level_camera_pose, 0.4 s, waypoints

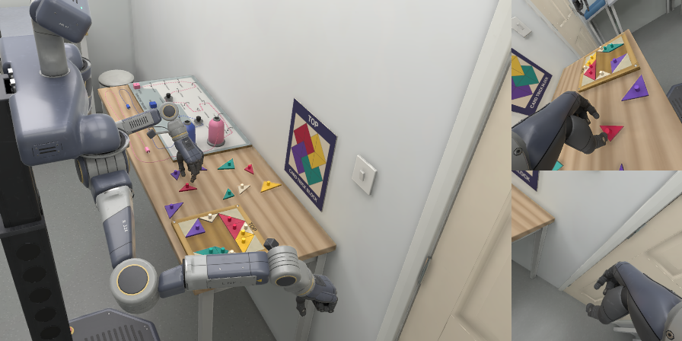R 209 951 768, 0 100 0, 90 0 45, 18, tips 15 24 125, 15 70 126, 7 43 74, -10 40 66, -22 39 60. L -162 1036 1387, 0 100 -1, -74 1 67, 17, tips 15 -24 124, 15 -70 126, 7 -43 74, -10 -40 66, -21 -39 59. Base. Camera 1094, 4 58 81, 100 -8 0
R552738442500600500590500545018t500500500i500500500m500500500r500500500l500500500 L460759597500600499426501567017t500500500i500500500m500500500r500500500l500500500 B500500500

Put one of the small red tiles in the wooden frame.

Rl501500499 L459761598500600500424500565017
